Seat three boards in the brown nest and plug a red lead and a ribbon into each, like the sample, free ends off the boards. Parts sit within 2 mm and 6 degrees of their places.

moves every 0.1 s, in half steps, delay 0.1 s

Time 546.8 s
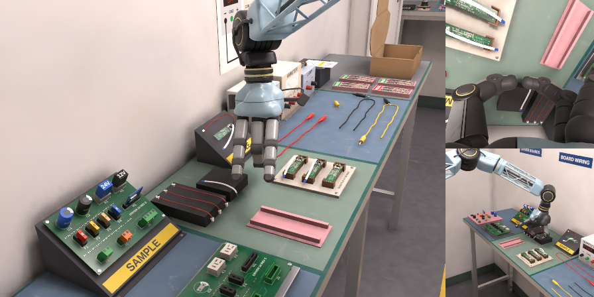C526 R511613453500597478481478404007t500484658i530623658m500514660r470624657e557499374

R449506469492548506500
R456514473494538504500
R469520479496526505500
R484516491497512503500
hold
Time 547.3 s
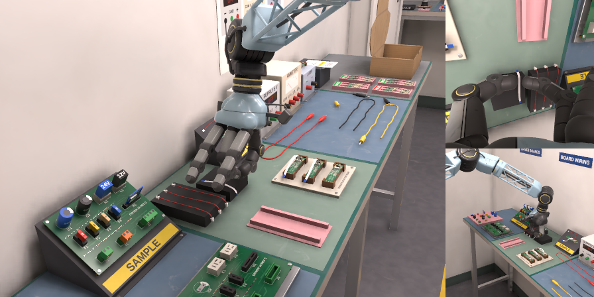C526 R498616446487596474446471421007t500484658i530623658m500514660r470624657e556501372

R500500500
hold
R501502498
R502516494
R501528490
R501534492
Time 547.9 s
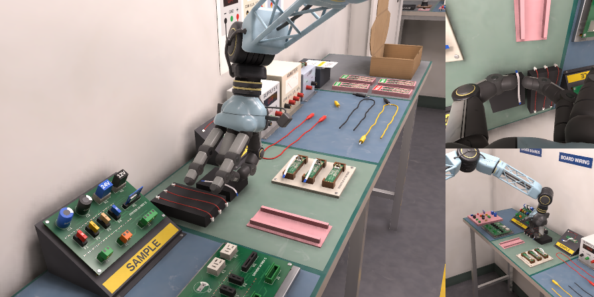C526 R498617445486595473446470421007t500484658i530623658m500514660r470624657e555502372

R499530496
R500524500
R497516501
R499508502
R500502500
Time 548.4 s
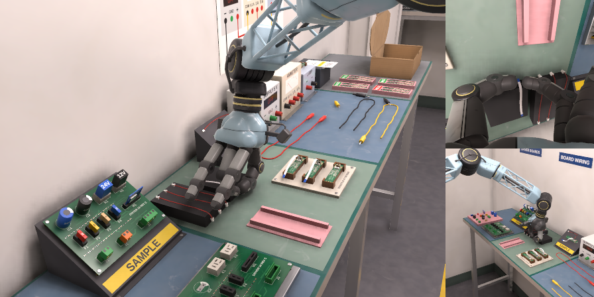C526 R497625444486595473446470421007t500484658i530623658m500514660r470624657e554506372

hold
hold
Rt500502500i500501499m500498500
Rt500505500m500495500
Rm500495500
Rt500505500i500502498m500495500
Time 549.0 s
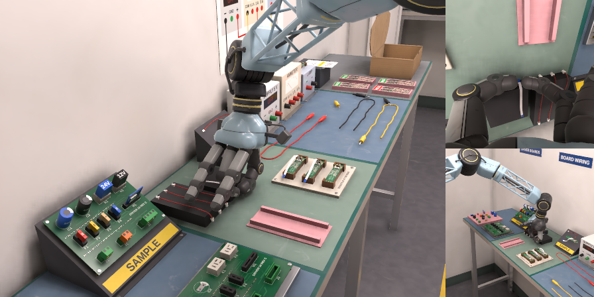C526 R497625444486595473446470421004t500485658i530623659m500512660r470624657e554506372

R500498500t500500499m500499499
R502488501t500502498i500499500m500497498r500496503
R502472501i500498502m500496498r500493506
R506452500502492501500t500502499i500497502r500493506
R514440502504482499500i500499501r500493505
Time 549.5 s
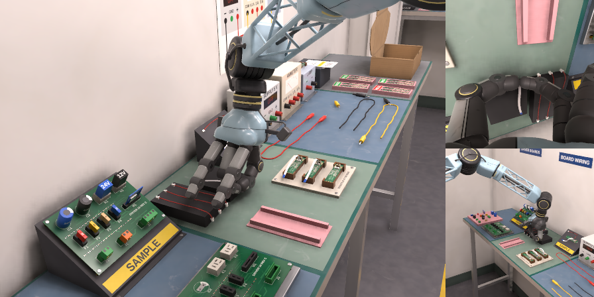C526 R497622444486595473446470421000t500488658i530619662m500509660r470621660e554504372

R534448513507468498500r500493505
R556466522509456499500i500501499r500494504
R565486527509450499500
R563494527511448499500e511474506
R562500524510450501500i500498501e511474504
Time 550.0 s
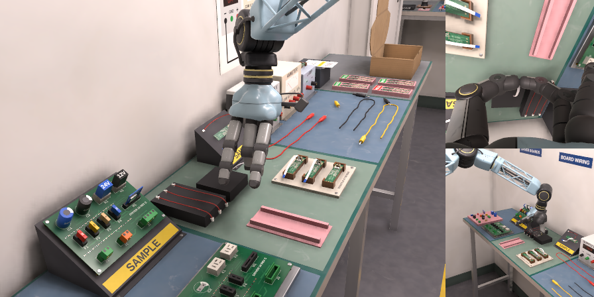C526 R508611448494597477475476406000t500488658i530617664m500509660r470612667e557495370

R560498524510450503500i500497502
R558500523510448503500i500496503
R554500522510448503500i500496503
R556500522509450505500
R556500522508450507500i500498501
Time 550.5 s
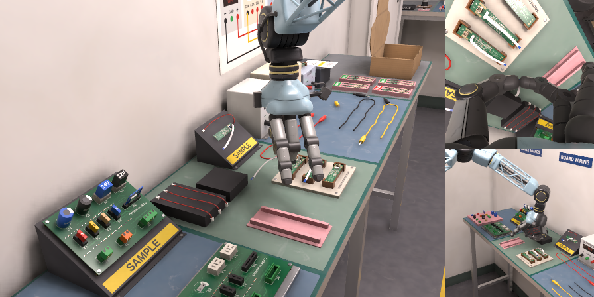C526 R524611455501599485523485404000t500488658i530613667m500509660r470611667e560488370

R558498523508450507500
R560500522506450506500
R563500525506450508500
R565500527506450508500
R571506527504452508500
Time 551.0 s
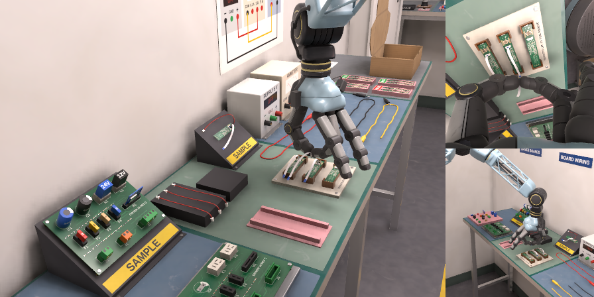C526 R541612461498600492566495425000t500488658i530611668m500509660r470611667e567477375

R569514527502456507500
R546526519500470506500
R520532509499486502500
R504524499
R501508498
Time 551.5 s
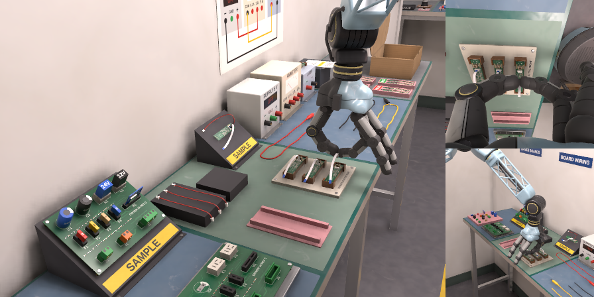C526 R555617466495600492587501451000t500488658i530611668m500509660r470611667e574473385

hold
hold
hold
hold
hold
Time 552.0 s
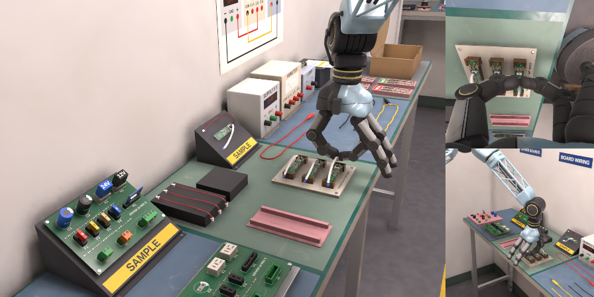C526 R555618466495600493587500451000t500488658i530611668m500509660r470611667e574474385

hold
hold
hold
R500502500
R500508500
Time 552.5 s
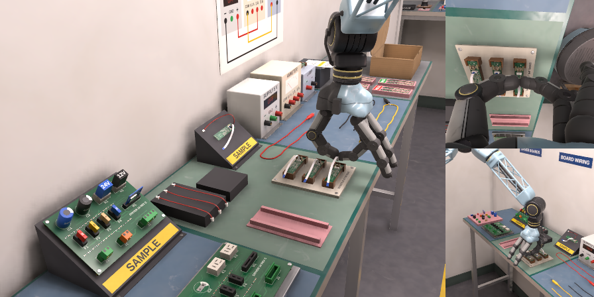C526 R555618466495600493587500451000t500488658i530611668m500509660r470611667e574474385

R500516500
R499516502
R499512502
R500508500
R500506500
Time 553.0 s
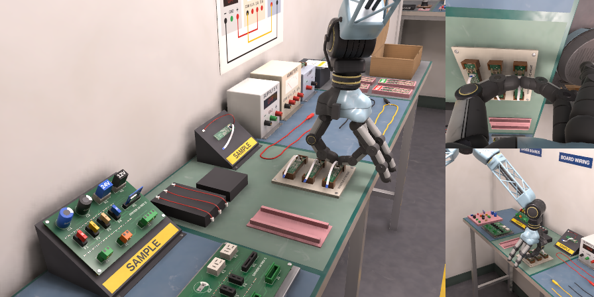C526 R555621466495600492587500451000t500488658i530611668m500509660r470611667e573476386

R500504500502500501500
R500502500504500499500
R499500497507500498500
R498500499508500496500
R500500500510500495500
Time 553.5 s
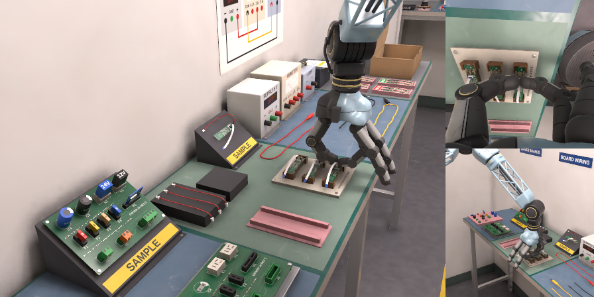C526 R554622466496600495587501451000t500488658i530611668m500509660r470611667e572476385

R501500496511500493500
R501500498513500492500
R500502500516502490500
R498502499518500491500
R499498497516500490500
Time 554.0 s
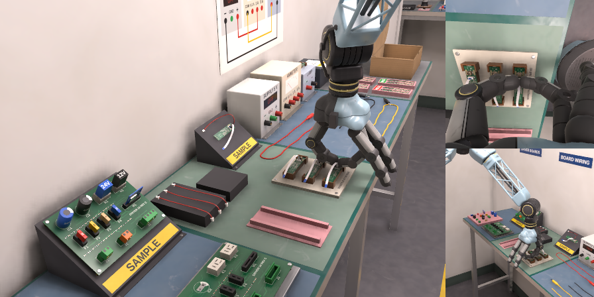C526 R555622466502600505587501451000t500488658i530611668m500509660r470611667e568477376

R499498497510500495500
hold
hold
hold
hold
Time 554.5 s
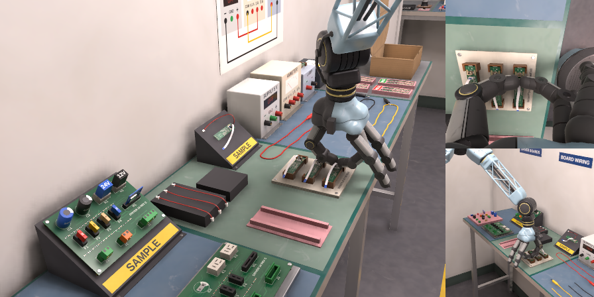C526 R555622466506599514587501451000t500488658i530611668m500509660r470611667e565479370

hold
hold
hold
R500502500497500501500t500503498m500495497
R501506503494500504500t500506496i500499500m500490494r500499501
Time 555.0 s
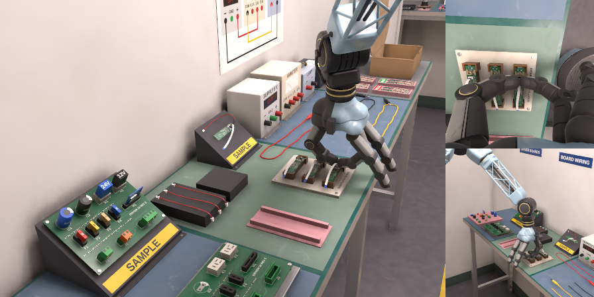C526 R555622466506599514587501451000t500488658i530611668m500509660r470611667e564479370

R501508503494500506500t500510494i500496503m500484490r500495503
R501508503494500504500t500512493i500492505m500482488r500492505
R500510500495500503500i500492505m500481488r500492505e509498524
R500512500495500503500i500492504r500492505
R500512500493500502500i500494503r500493504
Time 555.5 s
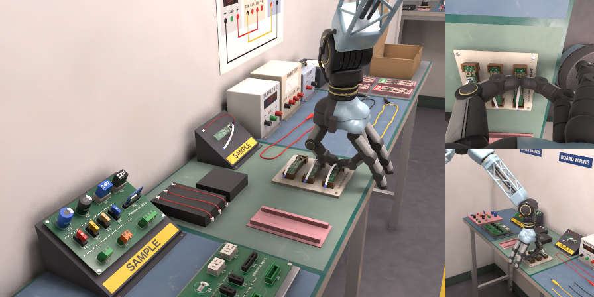C526 R555623467503600509587502450000t500488658i530604672m500509660r470604671e567477375

R500512500493500502500i500494503
R500508500497500501500
R501504498t500511493i500497501
R501502498503500499500t500508495i500506497m500487492r500506497
Rt500501498i500517490m500497497r500516490
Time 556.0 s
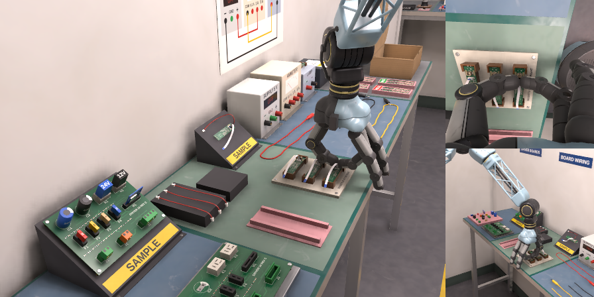C526 R555623466501600506587502450000t500488658i530596676m500509660r470598675e569476378

Rt500497500i500526483m500504500r500522486
Rt500496500i500522485m500505500r500519486
Rt500496501i500512491m500505501r500513490
Rt500496501i500505496r500505496
R497498501
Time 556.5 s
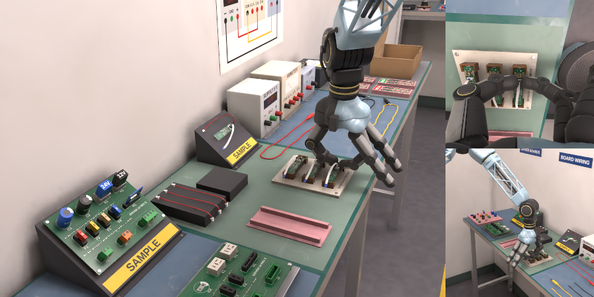C526 R555623466502600507587502450004t500486657i530623659m500513660r470620661e568477377

R499496502t500499501i500501499r500503497
R500496500
Rt500501500
hold
hold
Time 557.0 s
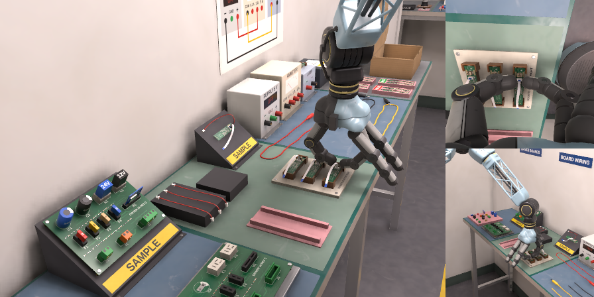C526 R555622466502600507587502450007t500483658i530624657m500514660r470624657e568476377

hold
hold
hold
hold
hold
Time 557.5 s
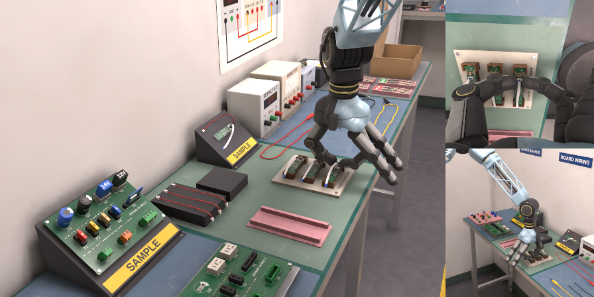C526 R555622466502600507587502450006t500484658i530625657m500514660r470625657e568476377

hold
hold
R498478499
R491456495498506499500
R466452483494524500500
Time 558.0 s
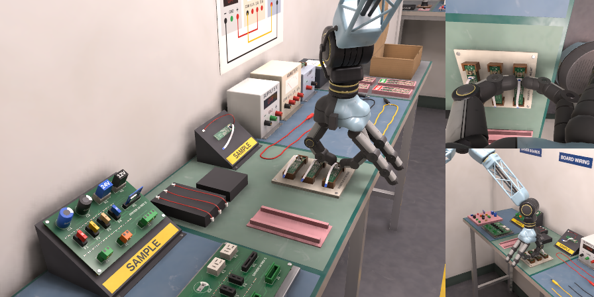C526 R554621466502600507587502450006t500484658i530625657m500514660r470625657e569475376

R438464469490540499500
R427482466488548498500
R430496464487550500500
R435502468486552504500
R438502469488552505500
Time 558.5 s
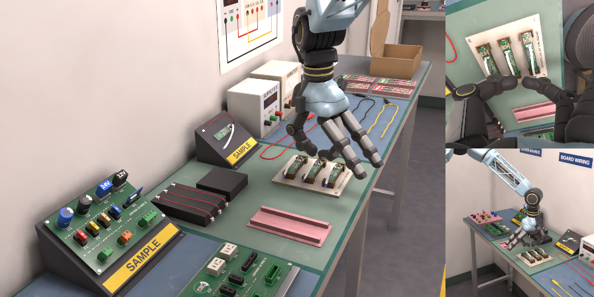C526 R540612459503600498564496423006t500484658i530625657m500514660r470625657e563480368

R440500470487552506500
R442500471487552508500
R444500473489552509500
R444502471491550510500
R443502469491550510500
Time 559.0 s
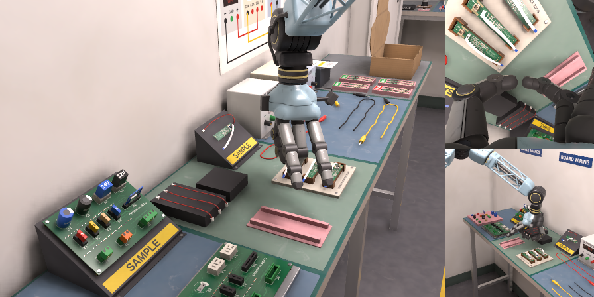C526 R524613452495599488524489404006t500484658i530625657m500514660r470625657e560485366

R441500468492552512500
R439500468492552512500
R438500465494550513500
R432502463496550513500
R430504463496548511500
